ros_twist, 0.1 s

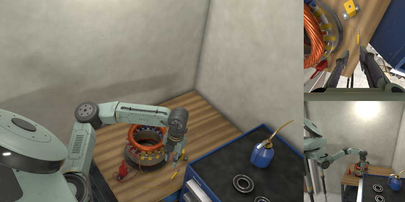R 686 16 931, -3 0 -100, 31 -95 -1, 30. Base. Camera 107 -551 1989, 46 58 -67, 81 -59 5

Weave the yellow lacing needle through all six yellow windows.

twist: {linear: {x: 0.002, y: -0.039, z: -0.213}, angular: {x: -0.04, y: 0.13, z: 0.01}}
gripper: {position: 0.030}
cmd_vel: {linear: {x: 0.000, y: 0.000}, angular: {z: 0.00}}
